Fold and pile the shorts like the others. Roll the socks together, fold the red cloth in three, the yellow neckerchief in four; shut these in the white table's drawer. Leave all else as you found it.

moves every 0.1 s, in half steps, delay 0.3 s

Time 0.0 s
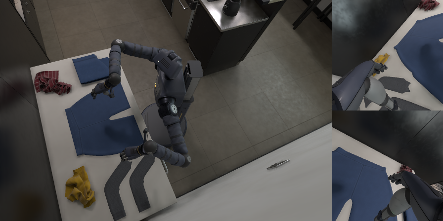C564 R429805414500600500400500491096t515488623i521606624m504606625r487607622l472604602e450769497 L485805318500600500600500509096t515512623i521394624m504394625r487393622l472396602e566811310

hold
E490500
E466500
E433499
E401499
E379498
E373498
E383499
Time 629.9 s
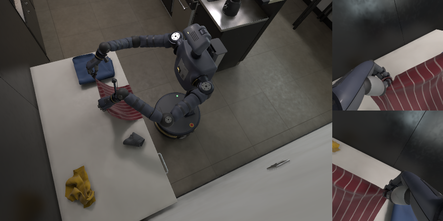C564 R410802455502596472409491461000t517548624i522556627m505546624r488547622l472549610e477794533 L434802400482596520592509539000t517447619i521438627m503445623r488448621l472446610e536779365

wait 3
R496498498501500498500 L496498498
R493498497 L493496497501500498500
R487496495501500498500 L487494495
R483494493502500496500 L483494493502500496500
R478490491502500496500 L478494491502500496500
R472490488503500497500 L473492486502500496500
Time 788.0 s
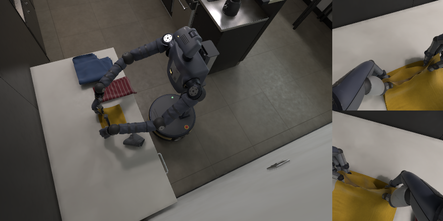C564 R419857407543586472413531463000t516542624i521555627m509554627r488547621l472549610e466799496 L433857375510586550587469537000t516457625i522446627m502450625r488453622l472451609e528818374

R496502500510498494500 L497502496500502487500
R495500502511498492500 L495502496499502484500
R495500502511498492500 L495500496498502486500
R496502505510498494500 L497500496499502488500
R498500504506498496500 L501500494499502493500
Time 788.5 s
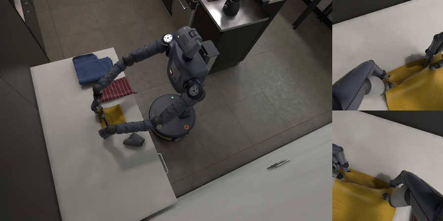C564 R419858407547586479415538463000t517542624i521555627m509554627r488547621l472549610e467797491 L433858374518585550585461536000t516457625i522446627m502450625r488453622l472451609e525814375

R498500504505498498500 L502500496498502495500
L502502496
hold
R497500505
hold
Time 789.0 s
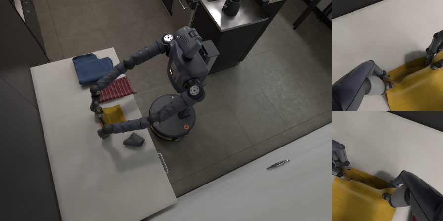C564 R419858407552584485417544464000t517542624i522555627m509554627r488547621l472549610e469794481 L433858374526584548582455535000t517457625i522446627m502450625r488453622l472451609e519807377

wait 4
Ri497473486
Rt504536479i497474488m496486492r500501501l500501500 Lt504462478i497527487m503510495r499498500l500499500
Rt501522490i498484493m495491495r500503500l500503500 Lt501477489i498517493m503504497l500497500
Rt499498499i499501498m495504499r500508500l499514501 Lt499502498i499500498m502496499r499491500l499491501
Rt499493501i500503499l500510500 Lt498508500i499495499m501493500r500494500l500492500
R496500503499500502500t499490501i500504498m499506498r500509500 Lt497509500i498497498m501492500r501492500l500490500
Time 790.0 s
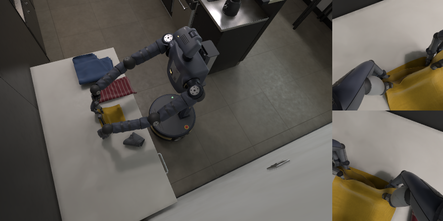C564 R419858408551584485417544464000t517542624i522555627m509554627r488548622l472549610e470793481 L432858374526584548582455535000t517457625i522445627m502450625r487453622l472451609e518806377

Rt498490501i500505499r500507500l501503499 L501498498499500502500t498510501i499495499m501492501r501494500
R500498500499500502500t499491500i500507500m500507500r500510500l500507499 Lt499509500i500494499m501492500r500491500l500492500
R500498500t500497500i500504501m500503501r500505500l500505500 L500498500499500502500t500504500i500496500m500496500l501496500
R496496509499500502500t500495500i500506501m500506501r500507500l500507500 L501496494498500504500t501505500i500494501m500494500r500492500l501493500
R488494525498500504500t500499500i500501500m500501500r500501500l500502500 L505496485498500504500t501501500i500498500m500499500r500497500l500498500
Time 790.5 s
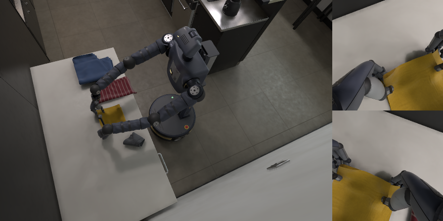C564 R418858408551585484417543464016t515531625i521562625m504561625r488561621l472562609e469794482 L433858373525584548582455535015t514468624i521439625m504438625r488441622l472437610e519807376

R479490543497500505500t500495500i500505500m500505500r500505500l500506500 L510496474497500505500t500505500i500495500m500495500r500494500l500494500
R474486554497500507500t500499500i500501500m500501500r500501500l500501500 L514492467499500506500t500501500i500499500m500499500r500499500l500499500
R477484549497500507500t500495500i500505500m500505500r500505500l500505500 L516490461498500508500t500505500i500495500m500495500r500495500l500495500
R484482532497500507500t500499500i500501500m500501500r500501500l500499500e486494549 L517488464496500509500t500501500i500499500m500499500r500499500l500499500
R494480517497498510500t500495500i500504500m500505500r500505500l500505500 L519486469494500508500t500504500i500496500m500496500r500496500l500496500
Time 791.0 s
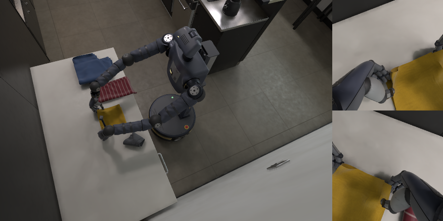C564 R415856414548586483416540464026t515527624i521567626m504567626r488567621l472570609e466795489 L434857369522586546584459536025t515473624i521433625m504433625r487432622l472431610e521809374

R502478510498496513500t501500500i500500499m500500499r500500501l501500500 L521482475493500510500t500501500i500499500m500499500r500499500l500499500
R507478508498496514500t500496500i500504500m500504500r500504500l500505500 L524476478492502512500t500504500i500497500m500497500r500497500l500497500
R508474506498494514500t501500500i500501500m500500499r500499500l500501500 L529472481491502514500t500501500i500499500m500499500r500499500l500499500
R510472507498490517500t500495500i500505500m500505500r500505500l500505500 L532468484491500514500t500503500i500497500m500497500r500497500l500497500
R513470506499490520500t500499500i499500500m500501500r500501500l501500500 L537464487489500515500t500501500i500499500m500499500r500499500l500499500
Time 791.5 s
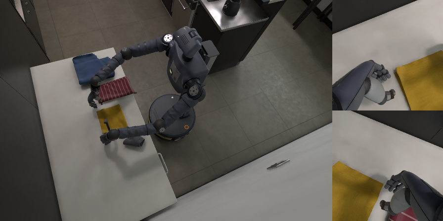C564 R412851421538591482413529461033t515523624i521571625m504571625r488571622l473573609e462794505 L439853360514590541587469538033t515477624i521429625m504429625r487429622l473427610e531815367

R517470506499488521500t500495500i500504500m500505500r500505500l500504500 L540458490486502515500t500503500i500498500m500498500r500498500l500497500
R519468507500486522500t500499500i500501500m500501500r500501500l500501500 L543456494485502517500t500501500l500499500
R516468508500488522500t500496500i500504500m500504500r500504500l500504500 L542458496487502518500t500502500i500498500m500498500r500498500l500498500
R514472507499490520500t500499500i500501500m500500501r500501500l500501500 L537462498489502515500i500499500m500499500r500499500
R513478504499490515500t500497500i500503500m500502500r500503500l500503500 L528468498490500511500t500502500i500499500m500499500r500499500
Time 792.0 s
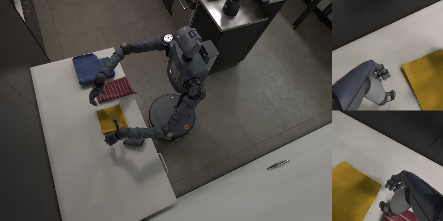C564 R415844423524596484413514453041t515519624i521575625m504575625r487576622l473577609e461793513 L447844357502595532591485539038t515479624i521427625m504426625r487426622l472424610e542821362

R510484503501492512500 L521476499494500508500
R505490503501496507500 L513486502496502505500
Rm500501500
L502500501500500500500
hold
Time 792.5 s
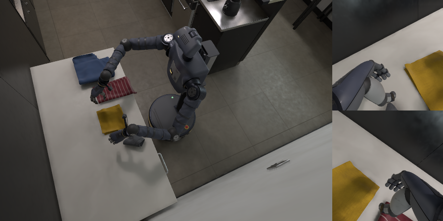C564 R418838424511598486416501446047t515516624i521578625m504578625r487579622l473581609e461791520 L455835356491597523592499540041t515481624i521425625m504425625r487424622l472423610e553825358

Rt500499500
R506502492501498503500i500501500m500501500r500501500l500501500 L502498496
R511504481503494504500e498494486 L506496492499500502500i500499500m500499500r500499500l500499500
R521510466503492504500t500498500i500502500m500503500r500502500l500502500 L514494485496500505500
R526512455505490504500t500499500i500501500m500501500r500501500l500501500 L522492482495500506500t500501500
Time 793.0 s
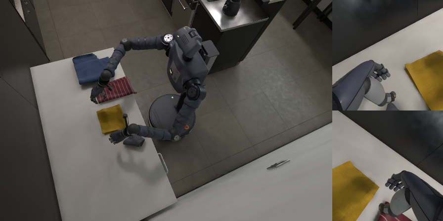C564 R418838424510598486416501446048t515515624i521578625m504578625r487579622l473581609e461791521 L455835356491597522592500539042t515482624i521425625m504425625r487424622l472423610e554825358

R536520444507486508500t500496500i500504500m500504500r500504500l500504500 L533488478492500507500
R539526437507484508500t500499500i500501500m500501500r500501500l500502500 L543484474491500509500i500499500r500499500l500499499
R540534435507484508500t500494500i500505500m500505500r500505500l500504500 L551480471489500513500t501501500m500499500
R537538440507486508500t500499500i500501500m500501500r500501500l500501500e511510441 L557478474489500515500l500499500e572500479
R532540447507488508500t500494500i500506500m500506500r500506500l501502500e513510446 L560476476486498515500t500502500i500499500m500498500r500499500l500498500
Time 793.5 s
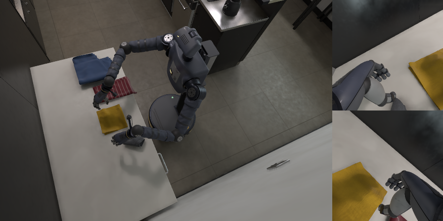C564 R425842411506599492423499437055t515512624i521582625m504582625r487583622l472585609e461792509 L462832350485597517592508539043t514482624i521424625m504424625r487423622l472422609e562826355

R527542453505488507500t500499500i500501500m500501500r500501500l500503500e514514451 L563474479486498515500t500501500m500499500l500499500
R525544461505490504500t500495500i500504500m500504500r500504500l500504499e515518459 L561476483488500516500t500502500i500498500m500498500r500498500l500498500
R518542471503492504500t501499500i500501500m500501500r500501500l500501500e514516467 L558478486489500515500t500501500i500499500m500499500r500499500l500499500
R512534479501494503500t501497500i500503500m500503500r500503500l500502499 L549482490492500512500t500502500i500498500m500499500r500498500l500499500
R508528488501496503500 L538484494493500510500i500499500
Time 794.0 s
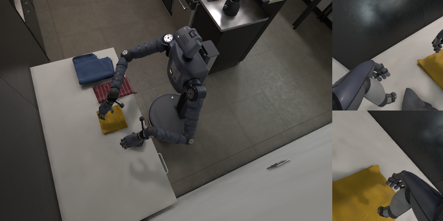C564 R434853398501600498431499428064t514508625i521586625m504586625r487587622l472589609e465795495 L478826343471595505589526538047t515484624i521422625m504422625r487422622l472419609e583827351

R503516493t500498500 L523490498
R499508497
R500506500 L500500500500498500500
R500508500
R500508500 L502500501500500500500
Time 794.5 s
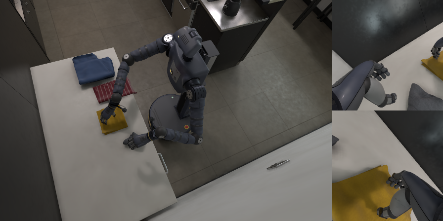C564 R435859394499600499433499426069t515505625i521589625m504589625r487590622l472591608e467798491 L486822342463593500587534537049t515486624i521421625m504421625r487420622l472419609e594826352

R502508501 L502500501
R502508501
R500508500
R498506499
R500506500
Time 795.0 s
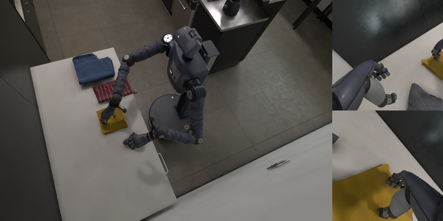C564 R436862394499600499433499426070t515505625i521589625m504589625r487590622l472591608e467799491 L486823342463593499586534537050t515486624i521421625m504421625r487420622l472419609e594826352

hold
R499506502
Rm501501500
Rt500501500
hold
R503506504
R507506503
R513506506
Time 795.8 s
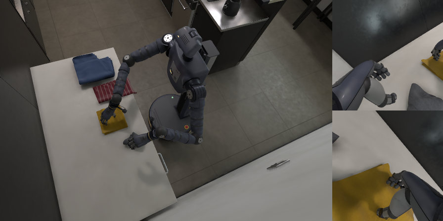C564 R435862394499600499433499426071t515504624i521589625m504589625r487590622l472591608e468799491 L486823342463593499586534537050t515486624i521421625m504421625r487420622l472419609e594826352

R520506510t501500500
R525506512
R530506516
R534508516t502499500m499499501
R534508516t502498500
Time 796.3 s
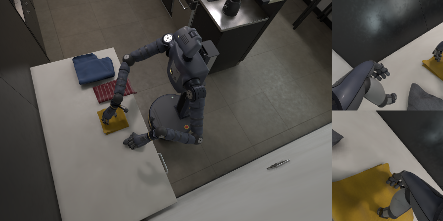C564 R439862395499600499433499426069t514506624i521589625m505590625r487590622l472591608e467800492 L486823342463593499586534537050t515486624i521421625m504421625r487420622l472419609e594826352

R534508516
R536508517t501497500m500498500
R536508517501500498500e497502516
R533508518
R534508516t501498500
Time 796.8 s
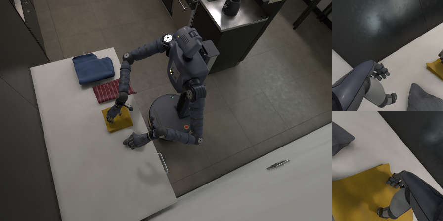C564 R448862399499600499433498426070t515505624i521589625m503590626r487590622l472591608e466802498 L486823342463593499586534537050t515486624i521421625m504421625r487420622l472419609e594826352

R534508516
R536508517m501499500
R536508517
R536508517
R534508516
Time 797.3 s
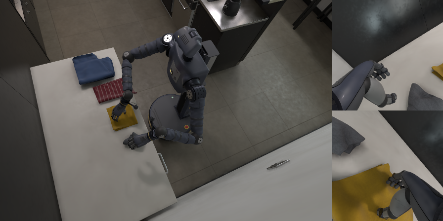C564 R456862403499600499433498426070t515504624i521589625m504590626r487590622l472591608e466803501 L486823342463593499586534537050t515486624i521421625m504421625r487420622l472419609e594826352

R534508516
R536508517m500499499
R536508517e500504509
R536508517m500499500
R532508517
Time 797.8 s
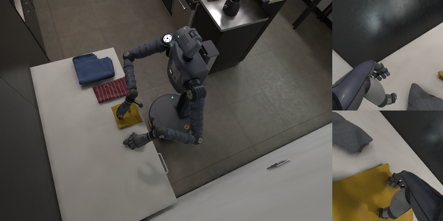C564 R464862406499600499433498426070t515504624i521589625m504589625r487590622l472591608e466805505 L486823342463593499586534537050t515486624i521421625m504421625r487420622l472419609e594826352

R526508515
R521508512
R518508509
hold
R505508504
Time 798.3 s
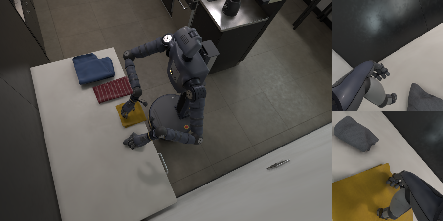C564 R472862410499600499433499426070t515504624i521589625m504589625r487590622l472591608e467806507 L486823342463593499586534537050t515486624i521421625m504421625r487420622l472419609e594827352

R503508504
Rm499500501
hold
hold
R501496503 L501498503499500502500
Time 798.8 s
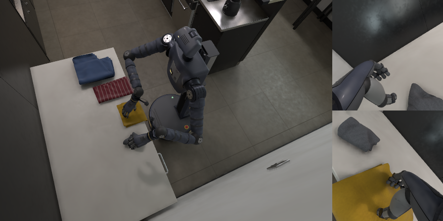C564 R474862410499600499433499426070t515504624i521589625m504589625r487590622l472591608e467807507 L486823342463593499586534537050t515486624i521421625m504421625r487420622l472419609e594827352

R501480503t502500501 L503496508498500504500
R499460502t501500501 L507494514497500505500
R499446502t499501500m501500499r500498500l500498501 L508494520497500507500
R497440507t499507500i500497500m501498499r500494500l500495501e485464504 L508498526496502509500
R492438516496502503500t499500500i500498500r500499500l500499501 L503500530496504509500
R480438533494506504500t500504500i500496500m500498500 L499502535496506509500
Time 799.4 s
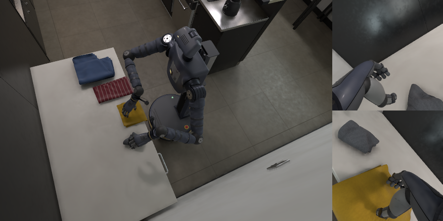C564 R474856411499600499433499426071t516503625i521589625m503589626r487590622l472591608e466804507 L487822344461592498585537537050t515486624i521421625m504421625r487420622l472419609e596828353

R470442548491510505500t500513499i500492500m500495500r500501500l500501500 L495502538496508509500
R464444561488512507500t500501500i500498500m500499500 L494502541496508509500
R460448570487514509500t500509499i500495500m500496500r500498500 L494502541494510508500
R455452576484514510500t500494500i500504500m500501500r500499500l500499500e503478595 L493504543494512508500
R453456580484516510500t500497500i500502500m500500501r500498500l500498500e510476600 L491504542495512506500
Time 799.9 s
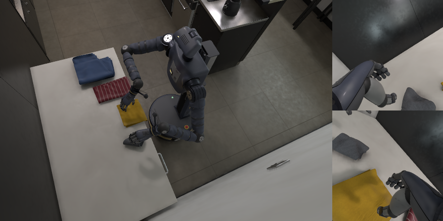C564 R470842417497600495430494429060t515510625i521584625m504586625r487588622l472590609e463797514 L487822351454589497584545532050t515486624i521421625m504421625r487420622l472419609e599831357

R452460581485516508500m500501500l500499500 L490504544494512508500
R454464578485516508500m500499500l500499500 L491504547496512509500
R456466574485516508500r500499500 L490506548496512509500
R457468570485518508500t500499500r500499500l500499500 L488504548495510511500
R460472570486520507500t500505500i500497500m500499500r500499500l500499500 L487504549494512513500
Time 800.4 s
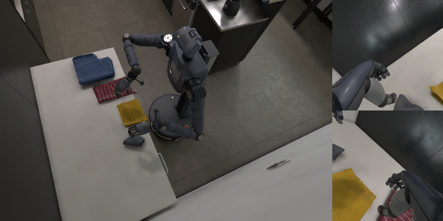C564 R457828439485597481422477442060t515510625i521584626m504585625r487585622l472587609e466792544 L484822364446584497582553519050t515486624i521421625m504421625r487420622l472419609e600835363

R460472570486520507500t500502500i500498500m500499500r500498500l500499500e535478570 L487506551494512513500
R457474570486522507500t500507500i500496500m500497500e538476569 L486508553494512513500
R457476570484522506500t500499500i500500499m499500500l500499500 L486508553496512513500
R463482562486522507500i500501500m500499500 L487508549496512513500
R470488552488518506500i500501500 L489508541495510511500
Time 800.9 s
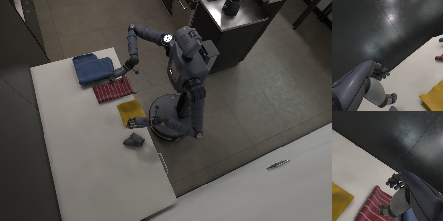C564 R445819457474592471415464461056t515512625i521582626m504583625r487583622l472585609e476787564 L480824377437578499578562508050t515486624i521421625m504421625r487420622l472419609e599840369

R477492540492514503500 L490506531497508507500
R483494527495510502500 L492504521499506506500
R491496514 L497502512
hold
hold
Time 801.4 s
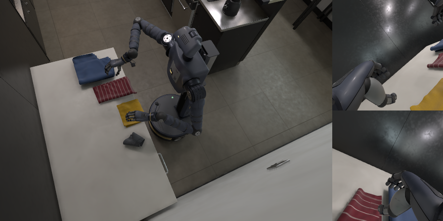C564 R436815471465588466412457479056t515512625i521582625m504582625r487583622l472584609e484784574 L477825388430572502572570498050t515486624i521421625m504421625r487420622l472419609e599842374

hold
hold
hold
B494500500
B484500500
B471500500
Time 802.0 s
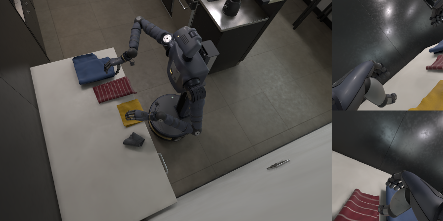C564 R436815472464587466412457480056t515511625i521582625m504582625r487583622l472585609e484784574 L477825389429571503571571498050t515486624i521421625m504421625r487420622l472419609e599843374

B460500500
R507496503 B451500500
B443500499
B437500499
B434500499
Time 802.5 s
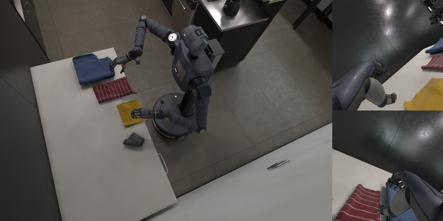C564 R451815479464587466412457480056t515511625i521582625m504582625r487583622l472585609e499784581 L492825395430571503571570498050t515486624i521421625m504421625r487420622l472419609e614843380

B433500500
B434500500
B438500500
B444500499
B451500499
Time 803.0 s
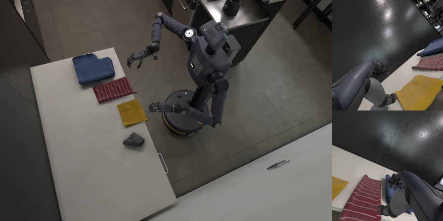C564 R480815491464587466412456481056t515511625i521582625m504582625r487583622l472585609e525784591 L521825408429571503571571498050t515486624i521421625m504421625r487420622l472419609e639843391

B460500500
B471500500
B482500500
B494500501
B502500508
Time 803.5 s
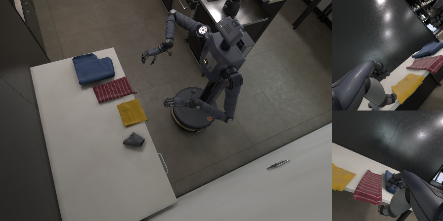C564 R505815502464587466412456481056t515511625i521582625m504582625r487583622l472585609e551784602 L545825418429571503571571498050t515486624i521421625m504421625r487420622l472419609e666843402

B508500519
B512500532
R500500496 L502500496 B516501543
R500500496 B519501553
B523501561
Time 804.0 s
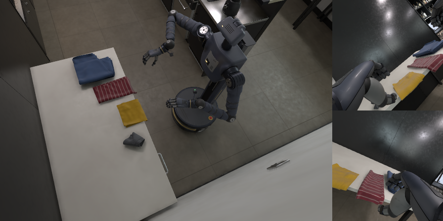C564 R505815497465587465413456478056t515511625i521582625m504582625r487583622l472585609e552784602 L549825415429571500571571500050t515486624i521421625m504421625r487420622l472419609e671843403

R499500497 B525502567
B527502574
L501500498 B529502577
B530502578
L501500499 B530502579
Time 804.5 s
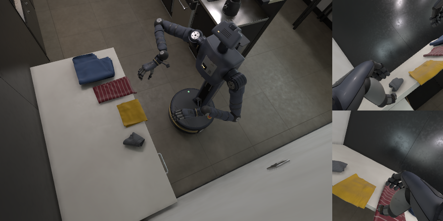C564 R499815459474587458420457459056t515511625i521582625m504582625r487583622l472585609e524784574 L560825389431571485569571516050t515486624i521421625m504421625r487420622l472419609e681842404

B529502578
B528502574
B525502569
B523502561
B520501552
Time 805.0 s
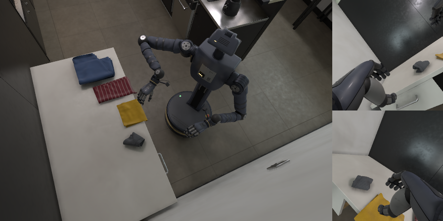C564 R504815410487587453435457438056t515511625i521582625m504582625r487583622l472585609e494785527 L582825360438571466562570535050t515486624i521421625m504421625r487420622l472419609e694842409

B516501542
L498500501 B512501532
R500498504 L499498503 B508501522
L499498503
R498500505 L497498503
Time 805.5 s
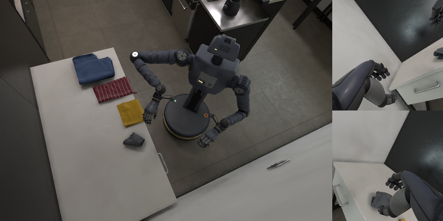C564 R515815377497587451449457426056t515511625i521582625m504582625r487583622l472585609e482785487 L602825344446571454554570547050t515486624i521421625m504421625r487420622l472419609e702842415

hold
hold
R501500497
hold
hold
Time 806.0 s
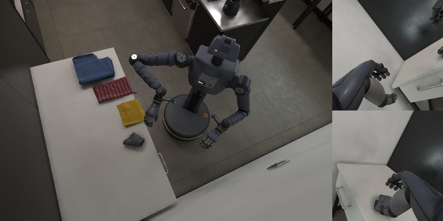C564 R517815374498587451450456425056t515511625i521582625m504582625r487583622l472585609e481784481 L604825343447571453552571548050t515486624i521421625m504421625r487420622l472419609e703843416

hold
hold
R500508500e500508500 L500508500e500508500
R500524500e500524500 L500524500e500524500
R500540500e500538500 L500540500e500538500
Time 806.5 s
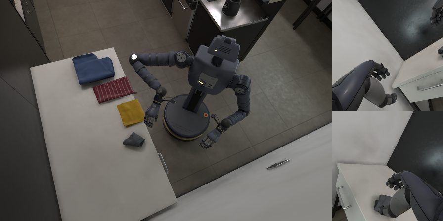C564 R517815374498587451450457425056t515511625i521582625m504582625r487583622l472585609e481784481 L604825343447571453552571548050t515486624i521421625m504421625r487420622l472419609e703843416

R500550500e500546500 L500550500e501544504
R500552500e500548500 L500554500e502544506
R500548500e500546500 L500548500e501544502
R500544500e500544500 L500544500e500544500
R500540500e500542500 L500540500e499544498
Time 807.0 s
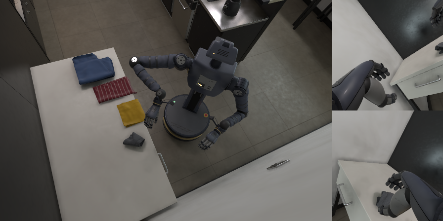C564 R517825374498587451450457425056t515511625i521582625m504582625r487583622l472585609e481791481 L604834343447571453552571548050t515486624i521421625m504421625r487420622l472419609e703849417

R500532500e500540500 L500534500e498542494
R500518500e500526500 L500516500e497530492
hold
hold
hold
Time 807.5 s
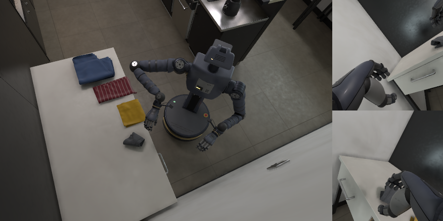C564 R517835374498587451450457425056t515511625i521582625m504582625r487583622l472585609e481804481 L604845342448571453552571548050t515486624i521421625m504421625r487420622l472419609e703863416

hold
E499499
E488491
E465473
E441455
E432448
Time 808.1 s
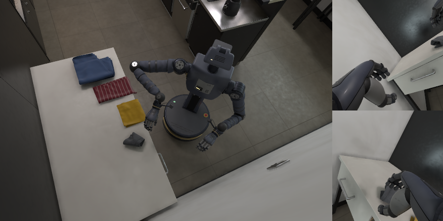C564 R517835374498587451450457425056t515511625i521582625m504582625r487583622l472585609e481804481 L604845342448571453552571548050t515486624i521421625m504421625r487420622l472419609e703863416

E446459
hold
hold
hold
hold
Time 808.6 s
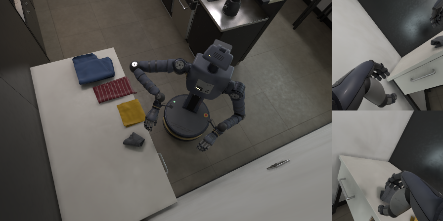C564 R517835374498587451450457425056t515511625i521582625m504582625r487583622l472585609e481804481 L604845343447571453552571548050t515486624i521421625m504421625r487420622l472419609e703863416

hold
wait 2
R500506500e500506500 L500508500e500506500
R500520500e500522500 L500522500e500522500
R500538500e500538500 L500538500e500536500
R500546500e500544500 L500546500e501544502
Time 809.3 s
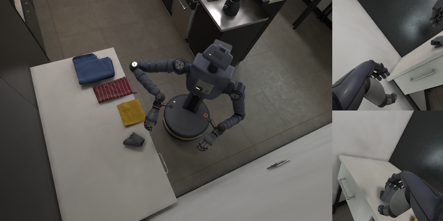C564 R517835374498587451450456425056t515511625i521582625m504582625r487583622l472585609e481804481 L604845343447571453552571548050t515486624i521421625m504421625r487420622l472419609e703863416

R500546500e500544500 L500546500e501544502
R500538500e500542500 L502538499e499542498
R500522500e500528500 L502524499e499530496
L500508500
hold
